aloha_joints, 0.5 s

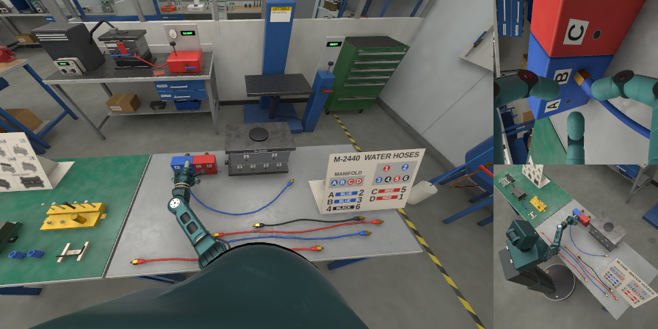R joints -55 20 69 84 39 110, 527 423 87, 73 38 -57, -63 2 -78, 35, tips 0 -26 136, 22 13 136, -22 13 136. Torso joints 728. Base. Camera 104 17 767, 61 14 -78, 22 -98 0
[-0.962, 0.347, 1.212, 1.461, 0.686, 1.922, 0.23, 0.000, -0.026, 0.136, 0.022, 0.013, 0.136, -0.022, 0.013, 0.136, 0.728, 0.000, 0.000, 0.000]

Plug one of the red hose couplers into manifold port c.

[-0.750, 0.123, 1.558, 1.374, 0.083, 1.910, 0.24, 0.000, -0.026, 0.137, 0.022, 0.012, 0.137, -0.022, 0.012, 0.136, 0.728, 0.000, 0.000, 0.000]
